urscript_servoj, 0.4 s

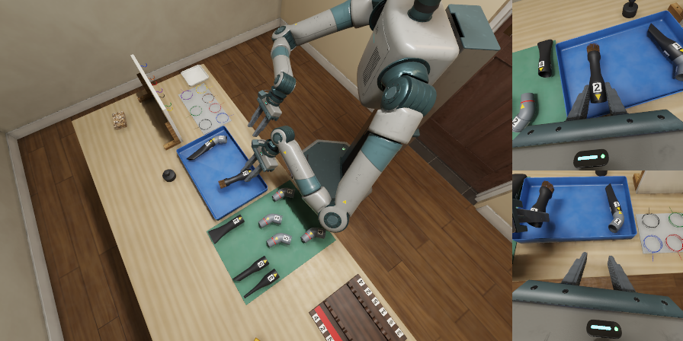R joints 59 10 -83 113 -149 85 68, 546 134 85, 47 32 -82, 49 -87 -7, 51. L joints 19 44 -34 130 13 -103 -108, 551 358 62, 52 30 -80, 50 -87 0, 36. Torso joints 749. Camera 449 768 995, 6 -42 -90, -99 -12 -1
servoj([1.0365, 0.1801, -1.4567, 1.9724, -2.5962, 1.4853, 1.1844]) # right
rq_move(154) # right
servoj([0.3362, 0.7622, -0.5906, 2.2616, 0.2229, -1.8015, -1.8892]) # left
rq_move(184) # left
set_torso([0.749])

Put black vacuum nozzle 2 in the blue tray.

servoj([0.3021, 0.7231, -0.6455, 2.1919, 0.1442, -1.7156, -1.8714]) # left
rq_move(203) # left
